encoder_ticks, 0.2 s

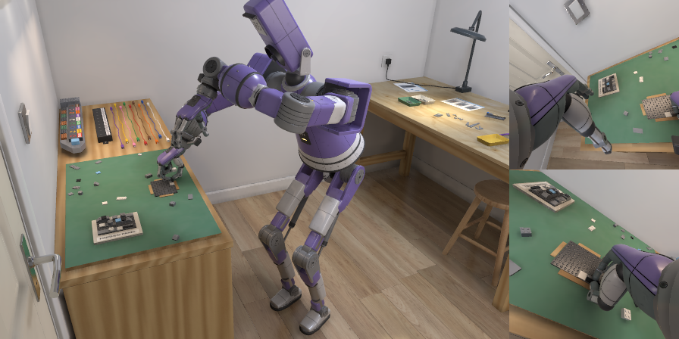R joints 76 55 -54 122 33 -90 79, 510 -225 16, 0 6 -100, 92 -40 -3, 0, tips 17 35 106, 19 54 108, 7 45 63, -10 43 56. L joints 132 16 -78 99 66 -98 79, 532 -39 250, 0 0 -100, -100 0 0, 96, tips 15 12 123, 21 -106 124, 4 -106 125, -13 -107 122. Torso joints 364. Base. Camera 1205 1005 766, -60 -66 -46, -74 67 0
2909,2671,1433,3431,2421,1030,2942,0,17,35,106,19,54,108,7,45,63,-10,43,56,3554,2232,1165,3175,2800,933,2941,96,15,12,123,21,-106,124,4,-106,125,-13,-107,122,364,0,0,2048

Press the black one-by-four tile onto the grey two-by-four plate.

2906,2670,1432,3429,2418,1032,2943,0,19,40,104,20,49,105,7,45,63,-10,43,56,3554,2232,1165,3174,2800,933,2941,96,15,12,123,21,-106,124,4,-106,125,-13,-107,122,364,0,0,2048
